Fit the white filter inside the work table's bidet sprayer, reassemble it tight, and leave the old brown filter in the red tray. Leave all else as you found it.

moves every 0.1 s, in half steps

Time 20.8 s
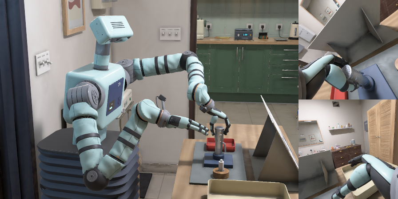C514 R544624625572554545560487421080t513490603i518589604m503590605e454660602 L574647685500600501401500486039t513487605i519435606m503435605e546583754

L499498503498592501500
L499498503497592499500
L499498503497592499500
L499498503498592501500
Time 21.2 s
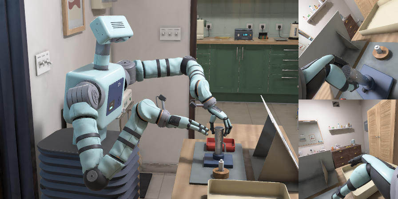C514 R544624626571554545560487421080t513490603i518589604m503590605e454660602 L574647685500600500415500553038t513486605i518435606m503435605e546591771

L498498501498592501500
L500496500498592501500
L501496502498592501500
L498498501498590501500
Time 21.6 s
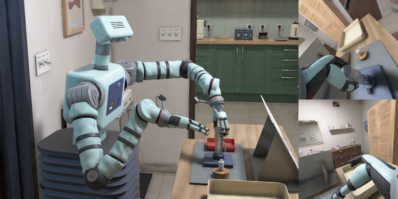C514 R544624626572554545560487421080t513490603i518589604m503590605e454660602 L574647685500600501470499595038t513486605i518435606m503435605e545596776

L497498499498590501500
L497496499498582501500
L497496499498572501500
L497498499498554501500
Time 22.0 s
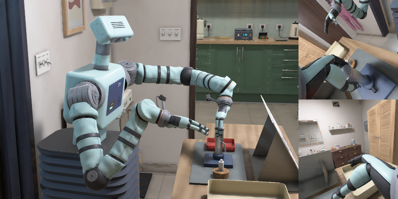C514 R544624626571554545560487421080t513490603i518589604m503590605e454660602 L574647685500600500531500595038t513486605i518435606m503435605e546604769

L497498499500536500500
L497498502502520499500
L497496502
L499496503500500500500
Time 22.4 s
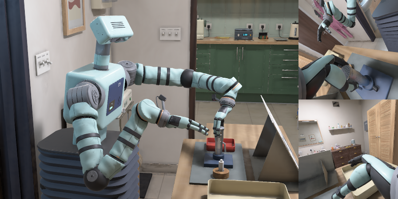C514 R544624625572554545560487421080t513490603i518589604m503590605e454660602 L574647685500600500547500588038t513486605i518435606m503435605e547605764

hold
L498498501t500497500i500503500m500503500
Lt500495500i500506500m500505500
L498498501500498500500m500505500
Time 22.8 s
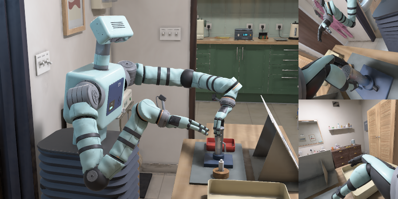C514 R544624626571554545560487421080t513490603i518589604m503590605e454660602 L574647685500600500547500588034t513484605i518437606m503437605e547605764

Lt500495500i500503500m500505500
L499496503500496500500t500501500i500500499m500505500
L499496503500486500500t500499500i500503500m500501500
L498498501500472500500t501492499i499507499m500502499
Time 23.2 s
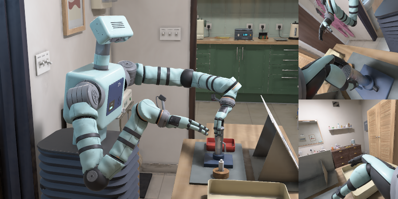C514 R544624625572554545560487421080t513490603i518589604m503590605e454660602 L574647685500600500542500591031t513483605i518438605m503440606e547605765

L499498503500450500500t501484497i499512498m500504498
L499496503500432500500t502480495i499513497m500506498
L499498503500414500500t502482495
L499498503500398500500t502481495i499514496m500507498
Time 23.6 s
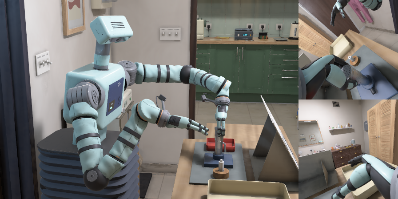C514 R544624626572554545560487421080t513490603i518589604m503590605e454660602 L574648685499600501494499600028t512481605i518440606m503441605e546600774

L497496502499394498500
L497496502499394498500
L498498501500392500500e504458462
L498496501500392500500
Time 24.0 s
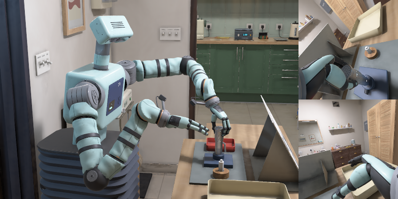C514 R544624625572554545560487421080t513490603i518589604m503590605e454660602 L574648685499600500424499564028t512481605i518440605m503442605e546590773

L498496501502392499500
L500496500502392499500
L500496500502392499500
L498496501503394498500
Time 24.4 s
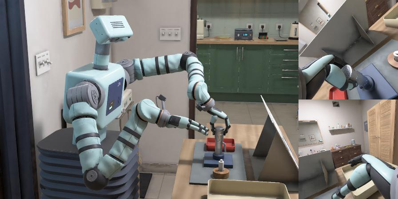C514 R544624626572554545560487421080t513490603i518589604m503590605e454660602 L574647685499600498401499488028t511482605i518441605m503442605e546582755

L498496501503408498500
L500496500503424498500
L498496501503444501500
L498496501501462502500t505480495m501505499
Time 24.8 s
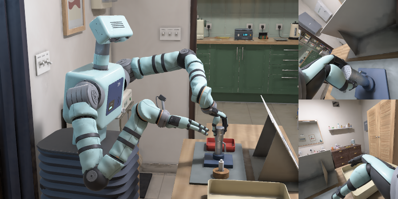C514 R544624625572554545560487421080t513490603i518589604m503590605e454660602 L574647685500600499423500436028t510482605i518441605m503442605e542577739

L499496503500480500500
L498496501
hold
hold
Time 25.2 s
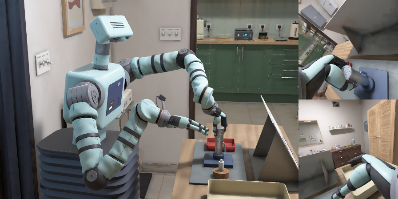C514 R544624625572554545560487421080t513490603i518589604m503590605e454660602 L574647685500600499430500429028t510482605i518441605m503442606e541577736

L500496500501502502500t503490498i500506499m500503499
L500496500501506502500t500499500i500500501m500501500
L498496501500512500500t500501500i500499500m500499500
L498496501500520500500t500501500i500499500m500498500
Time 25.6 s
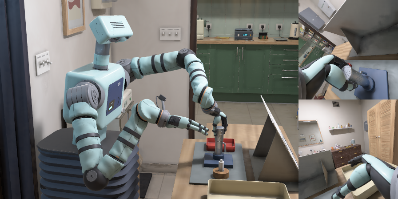C514 R544624625572554545560487421080t513490603i518589604m503590605e454660602 L574647685500600499425500434031t510484605i518439606m503441606e542577737

L498498501501540502500t500502500i500498499m500497500
L499498503501560502500t500502500i500497500m500497500
L498498504500576500500t500504500i500496500m500496500
L498498504500586500500i500498500
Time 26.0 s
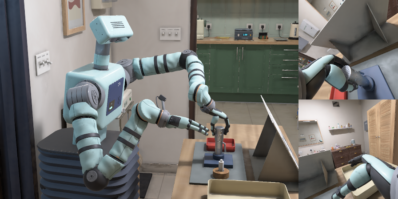C514 R544624625571554545560487421080t513490603i518589604m503590605e454660602 L574647684500600500403500476038t510487605i518436605m503437606e545580748

L498496504500592500500t500502500m500497500
L498496504498592501500t501500500m500499500
L499498503498592501500t502499500
L498498501498592501500t502498500e497530570
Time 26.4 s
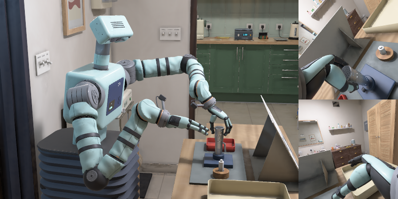C514 R544624626571554545560487421080t513490603i518589604m503590605e454660602 L574647685499600501410499544039t511488605i518436605m503435606e547588766

L498498501498592501500
L499498503498592501500
L499498503498594501500
L499498503498592501500
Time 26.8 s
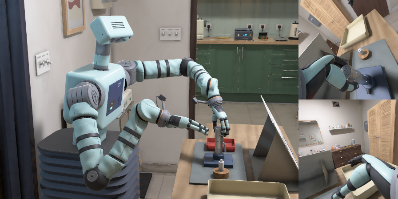C514 R544624626572554545560487421080t513490603i518589604m503590605e454660602 L574647685500600502461499592038t512486605i518436605m503435606e545593776

L498496501498592501500
L497496499498590501500
L499496498497582502500
L497498499498572501500
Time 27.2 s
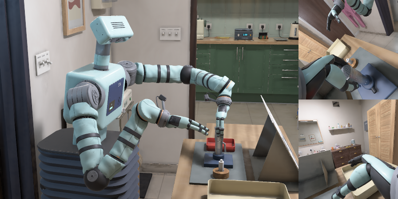C514 R544624626571554545560487421080t513490603i518589604m503590605e454660602 L574647685500600500524500597038t512486605i518436605m503435606e546602771

L496498500500554500500
L497496502500538500500
L498496501500520500500t501500500
hold
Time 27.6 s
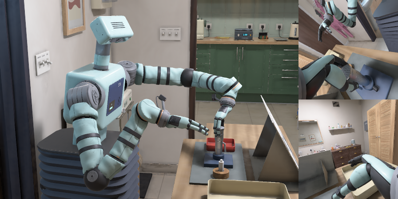C514 R544624625572554545560487421080t513490603i518589604m503590605e454660602 L574647685500600500546500589038t512486605i518436605m503435606e547604765

hold
hold
Lt500495500i500505500m501506500
L498498501500498500500
Lt500495500i500505500m500506500
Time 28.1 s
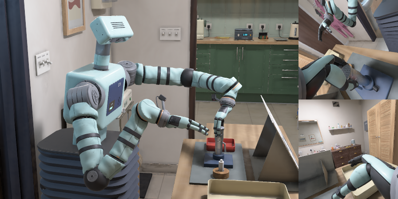C514 R544624625572554545560487421080t513490603i518589604m503590605e454660602 L574647684500600500546500589031t513483605i518438605m504440606e547604764

L498496504500496500500t500498500i500499500m500506500
L499496503500486500500t500495499i500503499m500502499
L499498503500472500500t501489497i500508498m500504498
L499498503499452498500t501482495i500512497m500506497
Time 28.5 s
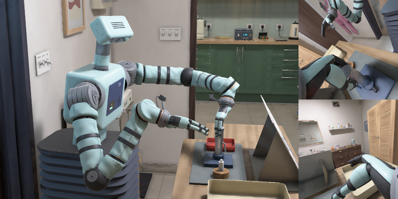C514 R544624625571554545560487421080t513490603i518589604m503590605e454660602 L574647685500600500531500595029t512481604i518439605m503441606e547604767

L499496503499432498500t502484496
L498496504500412500500t502483496i499512498e495454541
L498496501500400500500
L497496502500394500500
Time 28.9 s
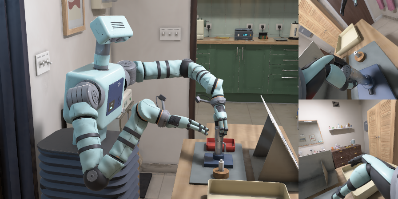C514 R544624626572554545560486421080t513490603i518589604m503590605e454660602 L574647685500600501464499593028t512481604i518439605m503441605e546594776

L497498502500394500500
L498498501499394498500
L498496501499392498500
L498496501500390500500
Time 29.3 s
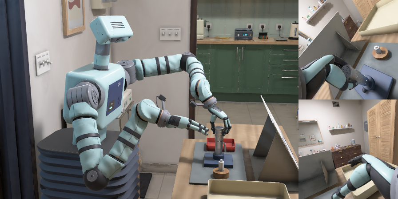C514 R544624626572554545560487421080t513490603i518589604m503590605e454660602 L574647685499600499407499538028t512481604i518440605m503441605e546586769

L500498500502392499500
L500498500503392498500
L500498500503394498500
L500496500502408499500t504482495i499510497
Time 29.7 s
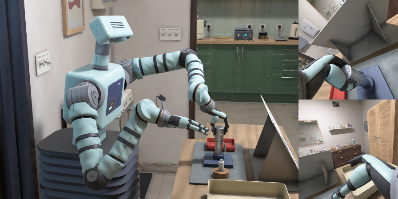C514 R543624625572554545560487421080t513490603i518589604m503590605e454660602 L574647685500600499408500461028t511482604i518441605m503442605e545579748

L498496501503426501500
L499498503503444501500
L498496501502462499500
L498496501500480500500
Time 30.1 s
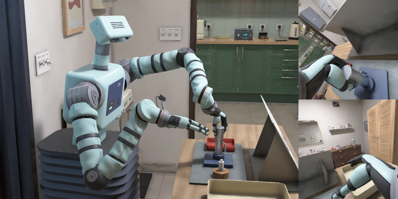C514 R544624625572554545560487421080t513490603i518589604m503590605e454660602 L574647685501600500429500430028t511482604i518440605m503442605e541576736

L501496502501494502500t506481496
hold
hold
L499498503500500500500
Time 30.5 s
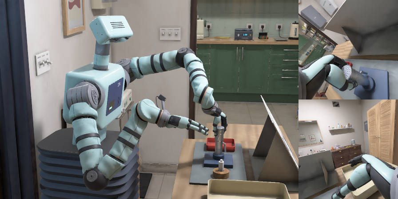C514 R543624625572554545560487421080t513490603i518589604m503590605e454660602 L574647685500600500429500429028t511482605i518440605m503442605e541576735

hold
hold
hold
L500498500501502502500t505484496i499509498m501504499
L500498500501506502500t502493499i500504500m500502500
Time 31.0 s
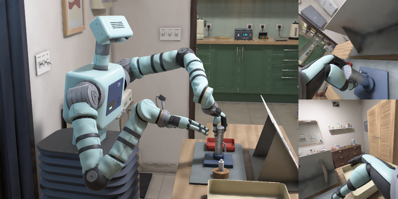C514 R543624625572554545560487421080t513490603i518589604m503590605e454660602 L574647685500600500429500429028t512482605i517440605m503442605e541576736

L501496502500512500500t500501500i500499500m500499500
L501498502500520500500t500501500
L498498501501538502500t500501500i500498500m500498500
L497498502501560502500t500501500i500497500m500497500
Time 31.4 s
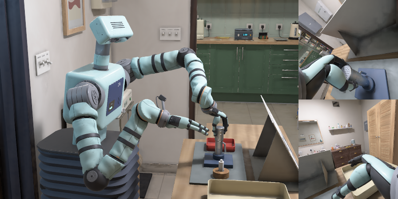C514 R544625625571554545560487421080t513490603i518589604m503590605e454660602 L574647684500600500418500443032t512484605i517439605m503440605e542576740

L498498504500578500500t500503500i500496500m500496500
L498498504500588500500t500503500i500498500
L498496504500592500500i500500499
L499496503498592501500i500501500m500499500
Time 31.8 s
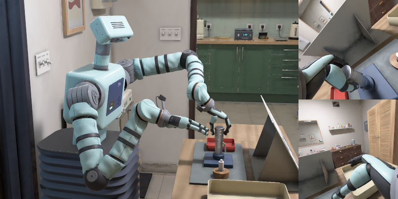C514 R544624625572554545560487421080t513490603i518589604m503590605e454660602 L574647685500600501400500502038t512487605i517436605m503436605e546582757

L499498503498592501500t501499500i501500500
L498498501500592500500i500499501
L498498501500592500500
L499498503498594501500m501499500
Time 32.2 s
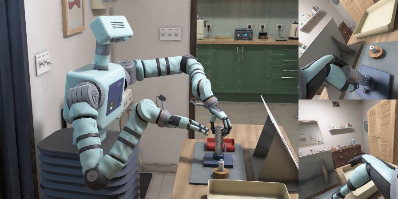C514 R544624626571554545560487421080t513490603i518589604m503590605e454660602 L574647684500600501425499566038t512487605i518436605m503436605e546589772

L499498503498594501500
L499498503498592501500
L498498501498592501500
L497498499499590503500
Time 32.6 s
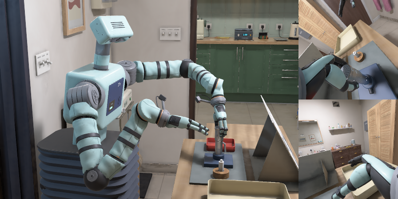C514 R544624626571554545560487421080t513490603i518589604m503590605e454660602 L574647685501600501486499599038t512486605i517436606m504435605e546596775

L497496499499582503500
L497496499498572501500
L498498501498556501500
L498498501498538501500
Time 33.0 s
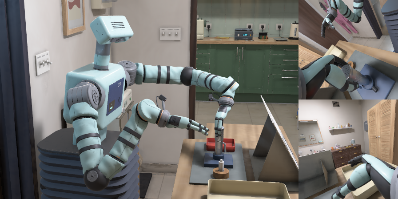C514 R544624625571554545560487421080t513490603i518589604m503590605e454660602 L574647685500600500539500592038t512486605i517435606m504435605e547603767

L496496500500518500500
hold
hold
L498498501
Lt500497500i500504500m500503500
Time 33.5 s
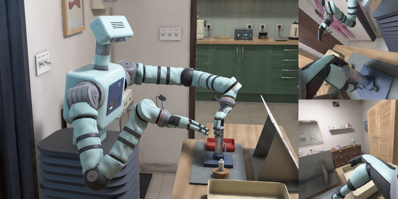C514 R544624626572554545560487421080t513490603i518589604m503590605e454660602 L574647685500600500546500589038t512486605i517436606m504435605e547603765

Lt500494500i500506500m500505500
Li500506500
L499496503t500495500i500501500m500505500
L499496503500496500500t500500499m500505500
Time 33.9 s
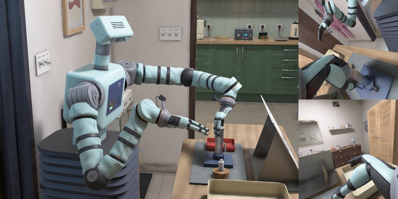C514 R544624625572554545560487421080t513490603i518589604m503590605e454660602 L574647685500600500546500589031t513483605i517438606m504439606e547603765

L499498503500484500500t500493498i500507498m500502499
L499498503500470500500t501487497i500512497m500503498
L499496503500452500500t501485497i500512497m500503498
L499496503500434500500t502484497i499512498m500504499e494472544
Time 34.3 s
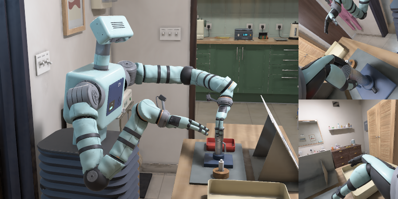C514 R544624625571554545560487421080t513490603i518589604m503590605e454660602 L574647685500600500518500598029t512482604i518439605m504441605e547602770

L499496503501414497500t503483496i499513497m500504499
L499496503501398497500t503482496i499514497m500505499
L498496501497396499500
L498496501498398501500
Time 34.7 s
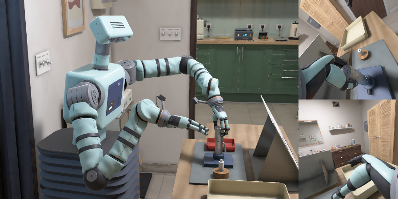C514 R543624626572554545560487421080t513490603i518589604m503590605e454660602 L574647685500600501447499585028t512481604i518440606m504441605e545590775

L498498501500396500500
L498496501499392498500
L498496501499390498500
L498496501502392499500
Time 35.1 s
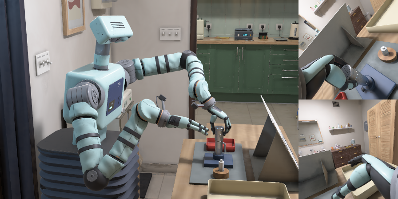C514 R544624626572554545560487421080t513490603i518589604m503590605e454660602 L574647685499600499402499520028t512482605i518440606m504442605e546583764

L500496500502392499500
L500496500502394499500
L498496501502408499500
L498496501503424501500t505481495i499512497m500503499
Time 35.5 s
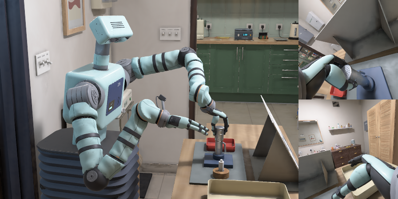C514 R544624625572554545560487421080t513490603i518589604m503590605e454660602 L574647685500600499414500450028t510482605i518441606m504442605e543576744

L498496501503442501500
L498496501502460499500
L499496503502478499500t507481495
hold
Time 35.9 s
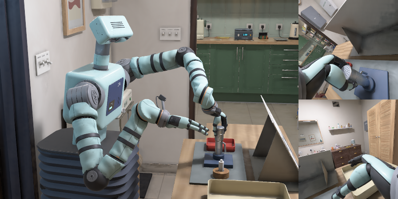C514 R544624625572554545560487421080t513490603i518589604m503590605e454660602 L574647685501600500429501429028t511482605i518441606m503442605e540575735

hold
L499498503500500500500
hold
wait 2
L501496502501502502500t506483496i499511497
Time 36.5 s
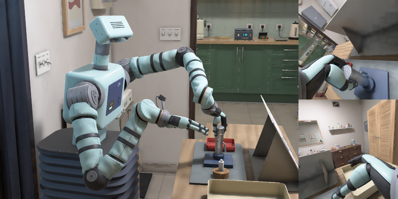C514 R543624625572554545560487421080t513490603i518589604m503590605e454660602 L574647685501600500429501429028t512482605i518441606m503442605e540575735

L500496500501504502500t503492499i499505499m500501500
L500496500501510502500t500501500i500499500m500499500
L500496500501520502500
L498498501498540501500t500501500i501498500m500498500
